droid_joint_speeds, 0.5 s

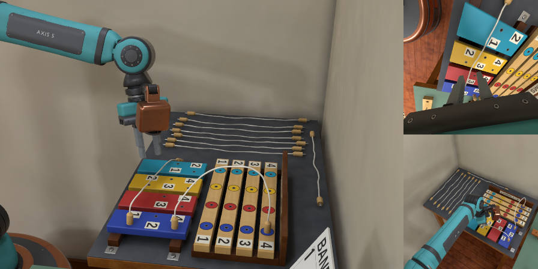R joints 37 -10 113 -15 68 63, 447 -357 120, -2 -29 -96, 100 -9 0, 27. Base. Camera 45 -1278 642, 46 78 -43, 86 -51 0

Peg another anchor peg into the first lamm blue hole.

[-0.08, 0.11, -0.12, 0.20, 0.23, 0.67, 0.76, 0.000, 0.000, 0.000]
